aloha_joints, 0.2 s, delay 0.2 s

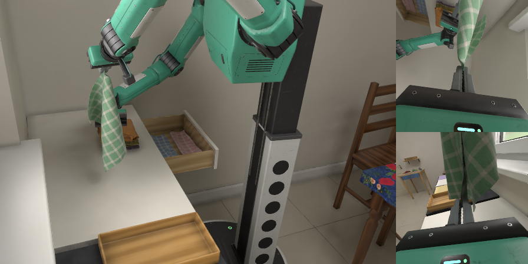R joints 19 32 -48 92 126 -47 -97, 484 -8 984, 2 100 -8, 100 -2 0, 5. L joints 132 32 -146 125 31 5 -107, 501 48 1234, 20 -73 -65, 96 27 -2, 2. Torso joints 837. Base. Camera 524 1142 1633, -25 -84 -49, -97 25 7
[2.298, 0.567, -2.547, 2.188, 0.544, 0.082, -1.868, 0.02, 0.324, 0.550, -0.845, 1.597, 2.194, -0.824, -1.689, 0.05, 0.837, 0.000, 0.000, 0.000]

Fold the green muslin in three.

[2.298, 0.566, -2.547, 2.188, 0.544, 0.083, -1.868, 0.00, 0.324, 0.550, -0.845, 1.597, 2.194, -0.824, -1.687, 0.00, 0.837, 0.000, 0.000, 0.000]
